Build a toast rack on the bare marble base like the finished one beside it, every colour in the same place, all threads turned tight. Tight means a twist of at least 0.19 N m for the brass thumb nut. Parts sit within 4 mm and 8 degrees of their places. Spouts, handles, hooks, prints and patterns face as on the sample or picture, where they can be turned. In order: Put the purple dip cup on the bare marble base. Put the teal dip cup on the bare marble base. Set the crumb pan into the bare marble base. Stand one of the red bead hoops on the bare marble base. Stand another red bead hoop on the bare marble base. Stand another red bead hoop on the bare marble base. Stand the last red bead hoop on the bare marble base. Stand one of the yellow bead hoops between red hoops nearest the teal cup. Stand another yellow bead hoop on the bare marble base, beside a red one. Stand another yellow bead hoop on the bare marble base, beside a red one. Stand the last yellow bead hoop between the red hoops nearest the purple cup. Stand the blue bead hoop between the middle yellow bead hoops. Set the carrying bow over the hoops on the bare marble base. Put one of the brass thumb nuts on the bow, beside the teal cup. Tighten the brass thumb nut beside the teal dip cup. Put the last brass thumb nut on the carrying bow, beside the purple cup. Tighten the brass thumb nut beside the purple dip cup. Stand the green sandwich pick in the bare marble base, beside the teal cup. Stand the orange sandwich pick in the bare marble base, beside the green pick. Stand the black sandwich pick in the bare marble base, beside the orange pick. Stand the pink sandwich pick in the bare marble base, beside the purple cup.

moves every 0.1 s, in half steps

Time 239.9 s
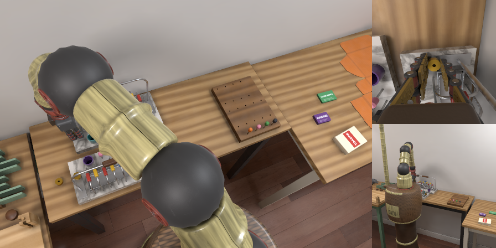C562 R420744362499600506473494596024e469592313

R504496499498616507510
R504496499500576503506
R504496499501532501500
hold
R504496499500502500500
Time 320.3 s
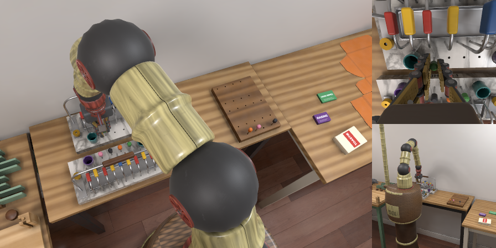C562 R447738362498600500591502540013e484581317

hold
R503498497500500500500
hold
hold
hold
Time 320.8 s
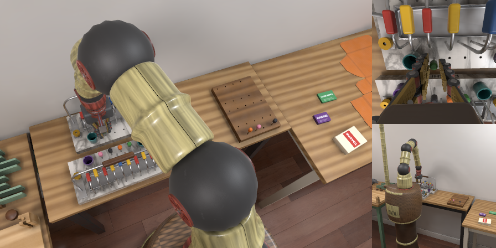C562 R447739362498600500591502540023e484582317

R503496500
hold
hold
hold
R501480499
R504462499
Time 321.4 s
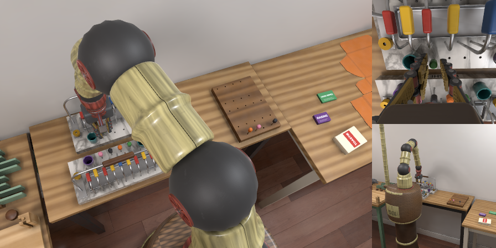C562 R447738362498600500591502540024e484581317

R513444499
R528442499
R558450502
R589466504
R609482505
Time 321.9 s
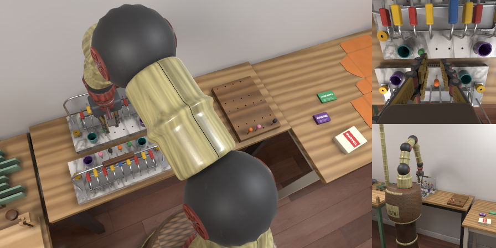C562 R458726363497600500591502540024e493570314

R614492505
R614498505
R616498504500500497500
R614496505
R614498505
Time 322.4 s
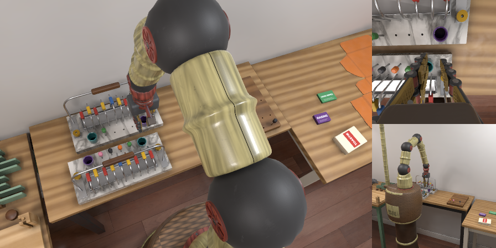C562 R487725365497600500591502541024e509566316

R616498504
R617498505500500497500
R617498505
R616498506
R616498504500500497500
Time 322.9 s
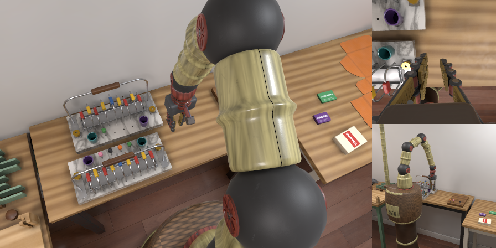C562 R517726366498600500591502540024e526564318

R616498504
R616498504
R617498505500500497500
R616498506
R614498505
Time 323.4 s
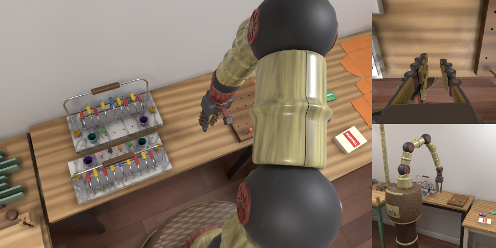C562 R546726368498600500591502540024e544564319

R614498505
R614498505500500494500
R614498505
R612500505
R603504504
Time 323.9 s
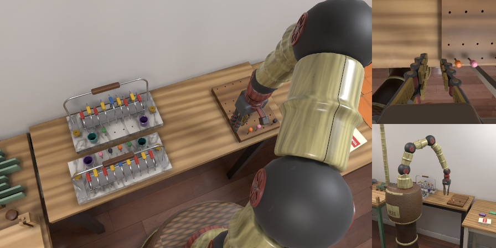C562 R576726369499600500591501540024e560567319

R586510503
R555516502
R528520502
R508516500
R501510499
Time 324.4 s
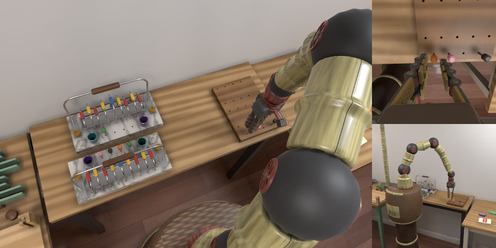C562 R589731370500600500591500541024e568572321

R499504499
hold
hold
hold
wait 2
R495496497
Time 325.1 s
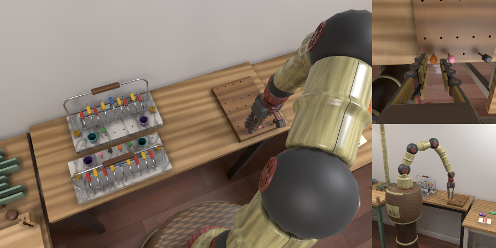C562 R589732370500600500591500540024e568572321

hold
hold
hold
R499508499
R499520499
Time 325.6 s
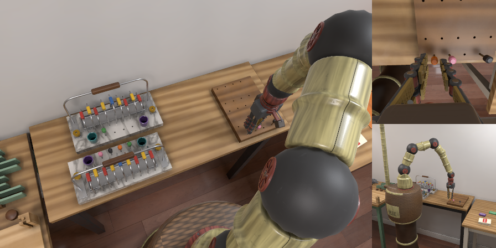C562 R589733370500600500591500540024e568573322

R497528497
R497528497
R499520496
R500510497500500500476
R499502499
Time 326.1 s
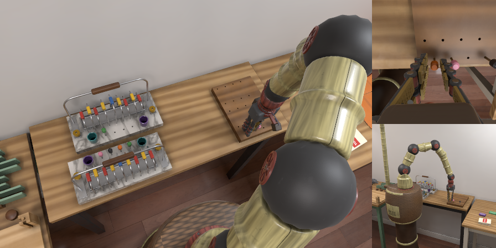C562 R589739370500600500591500540024e569578325

hold
R497498497
hold
hold
hold
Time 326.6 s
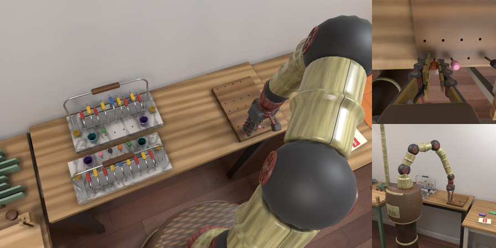C562 R589739371501600500591500540014e569578325

hold
hold
R497480497
R497462497
R497446497
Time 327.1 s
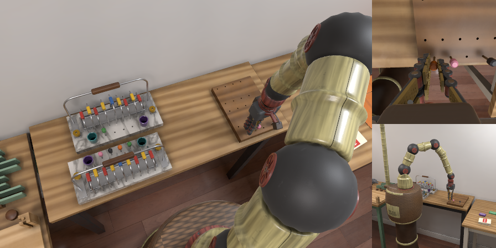C562 R588735371501600500591500540013e569575323

R496444496
R480456496
R459470499
R426480499
R401484497
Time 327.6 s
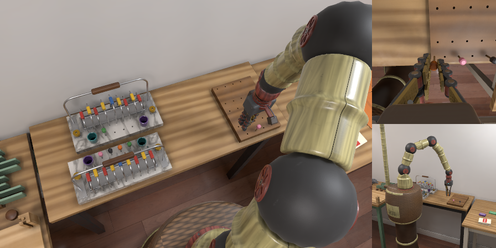C562 R578727370501600500591499540013e562568320

R387488494
R383492492501500501500
R381494493
R381496493
R383496495
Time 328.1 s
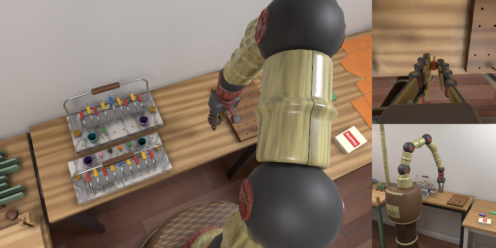C562 R548725369501600500591499541013e545565319

R383496495
R383498495
R383498495
R383498495
R383498495500502503500
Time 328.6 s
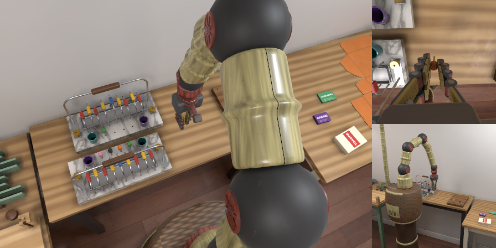C562 R517725368501600500591499540013e527564319

R383498495
R383496495
R383496495
R383498495
R384498496
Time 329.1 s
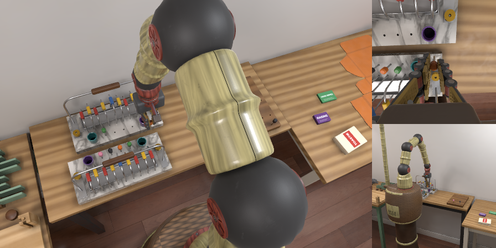C562 R487726367501600500592499540013e510566317

R386500495
R387502497
R391504498
R407506498
R428510497
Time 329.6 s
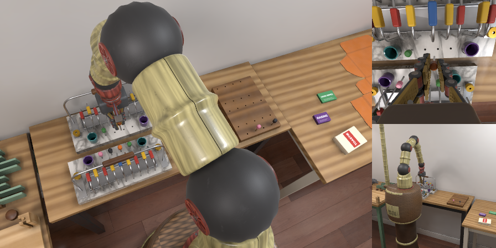C562 R459727366501600500592499540013e494572316

R456512499
R480514499
R496512498
R501510499
hold
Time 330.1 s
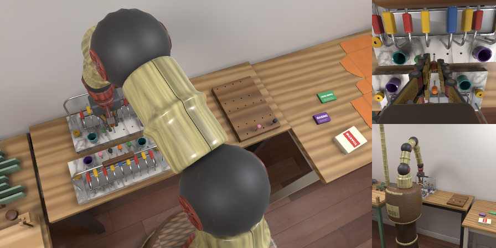C562 R455731366500600500592500540013e490576317

hold
hold
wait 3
R506496497
R507496499
hold
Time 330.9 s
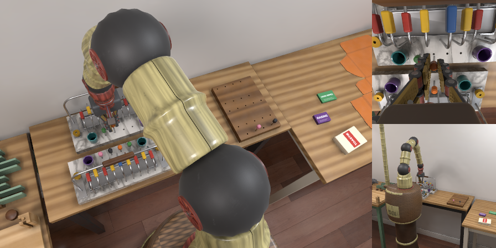C562 R455731366500600500592500540013e490576317

hold
hold
R499498501
R497500503
R499502501
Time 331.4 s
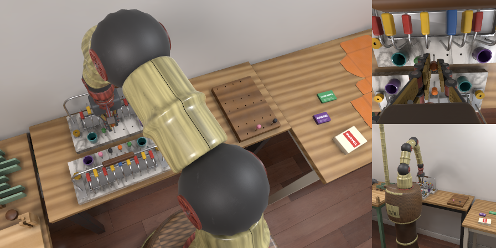C562 R455732366500600500592500540013e489576317

R501502499
hold
hold
hold
R501498499
R501500499
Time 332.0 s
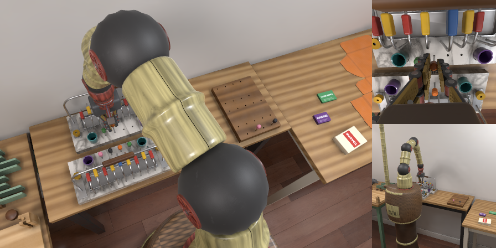C562 R455732366500600500592500540013e489577317

R503502497
R503504497
R503506497
R501508499
R501508499501500501500
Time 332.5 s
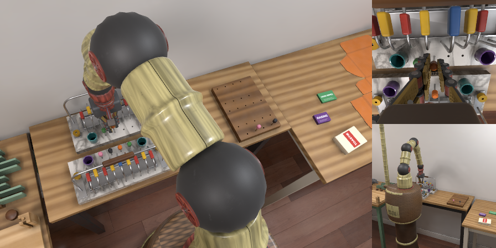C562 R455735366500600500592500540013e489578318

R504510499503500503500
R506508497501500504500
R506508497501500504500
R504508499
R503508497
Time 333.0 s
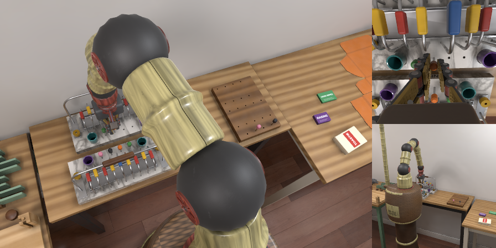C562 R455738366498600501592502540013e489580319

R501506499500500503511
hold
hold
hold
hold
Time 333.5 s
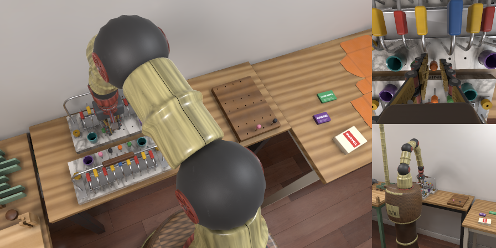C562 R455739366497600501592503540024e489581319

hold
hold
hold
R503480497
R504462499
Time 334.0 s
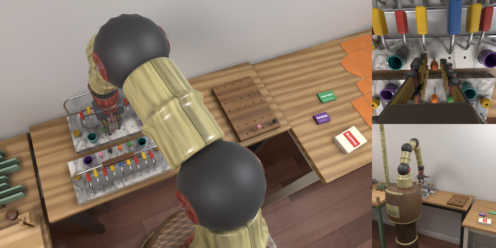C562 R455737366497600501592503540024e489580319

R510440499
R524434500
R548448505
R575470506
R596488508499500499500
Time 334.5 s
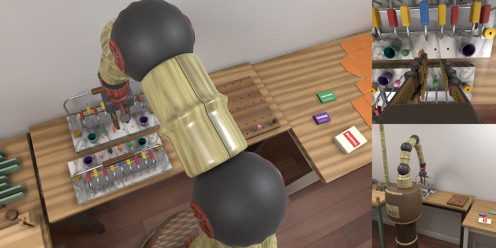C562 R466726367496600501592503540024e497570316

R608494510
R616498509
R616498509
R616496509500500497500
R616498509
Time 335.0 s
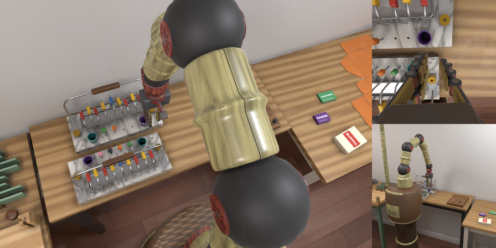C562 R496725370497600500592503540024e513567318

R616498509
R616498509
R616498509500500497500
R617498508
R616498509
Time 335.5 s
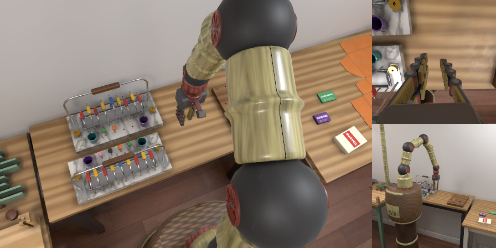C562 R525726373497600500592502540024e530566321

R616498509500500497500
R614498511
R614496511
R614498511
R616498509500500497500
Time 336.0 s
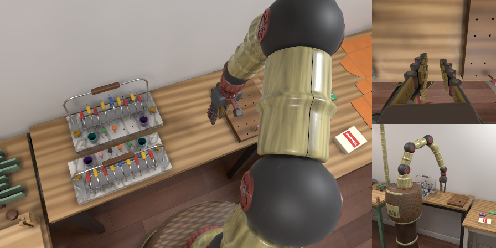C562 R555726376498600500592502540024e547567322

R614498511
R613496509
R613496509500500494500
R613496509
R613498509
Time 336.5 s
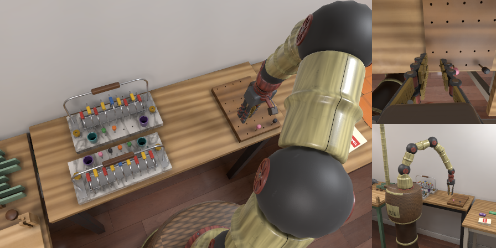C562 R584726379499600500592501540024e563570323

R613498509
R613496509
R610498509
R597502507
R579508504
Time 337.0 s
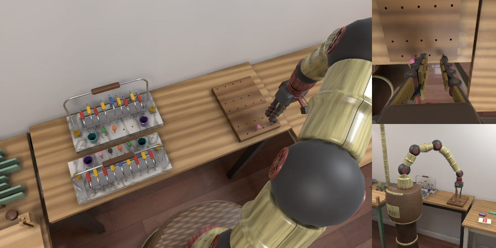C562 R612727382499600500592501540024e578576323

R548516503
R523522501
R504518499
R499510499
hold
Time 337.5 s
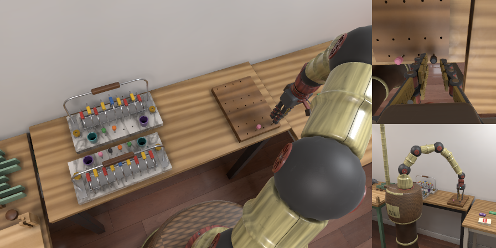C562 R617731382500600500592500540024e583581324

R499500496
hold
hold
R499496499
hold
R496496498
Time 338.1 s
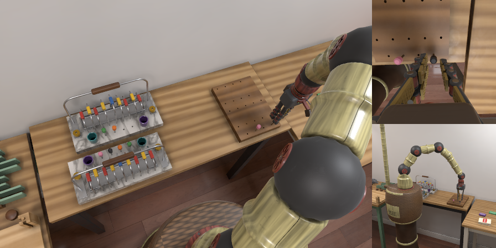C562 R617732382500600500592500540024e583582325

R495496497
R495496497
hold
hold
R499508499
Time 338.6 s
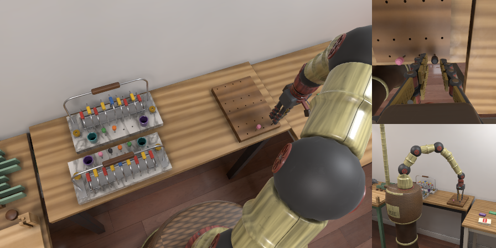C562 R616732382500600500592500540024e582581325

R500520500
R499528499
R500526500
R500518497
R499510496500500500476
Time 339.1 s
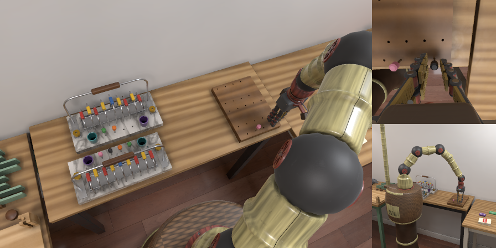C562 R616739383500600500592500540024e584586327

R497502497
R497500497
hold
hold
hold
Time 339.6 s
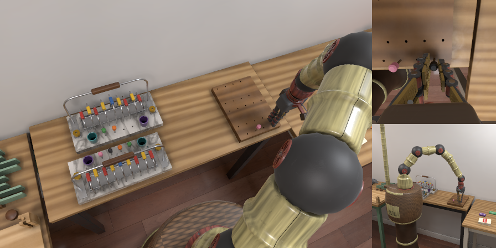C562 R616739383500600500592500540015e584587327

hold
hold
hold
R497480497
R497462497
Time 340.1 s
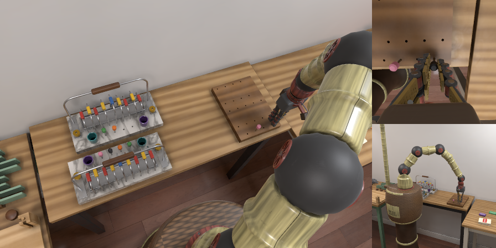C562 R616738383500600500592500540014e584586327

R497446497
R496446496
R480454496
R459468496
R429478496
